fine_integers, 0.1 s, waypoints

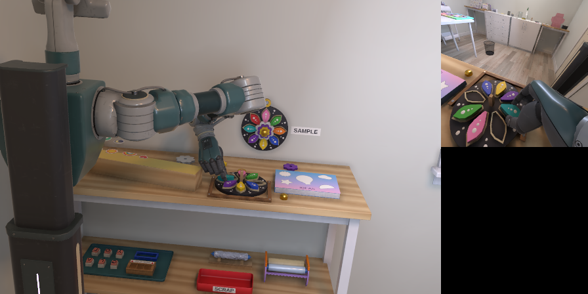R 431 -365 32, 1 -44 -90, -100 -3 0, 13, tips 15 27 125, 15 64 126, 7 45 65, -10 41 58, -22 41 53. Base. Camera -943 -445 639, 94 7 -34, 9 -99 5
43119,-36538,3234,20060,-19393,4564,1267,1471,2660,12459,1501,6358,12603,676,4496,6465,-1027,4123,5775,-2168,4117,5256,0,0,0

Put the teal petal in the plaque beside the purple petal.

43179,-36698,2976,20522,-19868,3937,0,1471,2762,12458,1501,6262,12604,672,4495,6452,-949,4045,5795,-2110,4042,5320,0,0,0
